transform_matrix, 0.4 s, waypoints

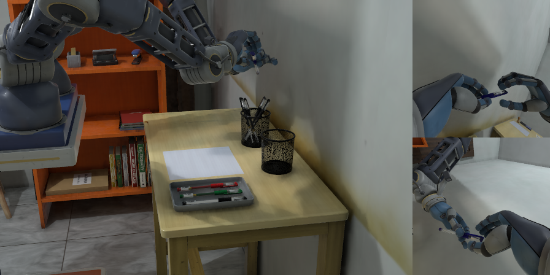R 733 -125 306, 70 50 -51, 21 54 82, 26, tips 13 20 105, 18 58 105, 3 59 105, -11 59 102. L 753 -90 281, -18 -98 0, -92 17 -35, 3, tips 14 -34 104, 18 -50 103, 3 -48 102, -11 -88 101. Camera 428 -1311 557, 15 92 -36, 99 -17 -1
right matrix: -0.684 0.207 0.699 0.733 0.676 0.541 0.501 -0.125 -0.274 0.815 -0.510 0.306; gripper: 0.026; thumb: 0.013 0.020 0.105; index: 0.018 0.058 0.105; middle: 0.003 0.059 0.105; ring: -0.011 0.059 0.102
left matrix: -0.349 -0.920 -0.177 0.753 0.060 0.166 -0.984 -0.090 0.935 -0.354 -0.003 0.281; gripper: 0.003; thumb: 0.014 -0.034 0.104; index: 0.018 -0.050 0.103; middle: 0.003 -0.048 0.102; ring: -0.011 -0.088 0.101

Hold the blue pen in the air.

right matrix: -0.729 0.215 0.650 0.731 0.650 0.513 0.560 -0.123 -0.213 0.831 -0.513 0.307; gripper: 0.027; middle: 0.003 0.059 0.106
left matrix: -0.393 -0.901 -0.185 0.753 0.051 0.180 -0.982 -0.088 0.918 -0.395 -0.025 0.284; gripper: 0.000; thumb: 0.015 -0.048 0.098; index: 0.018 -0.044 0.101; middle: 0.003 -0.043 0.099
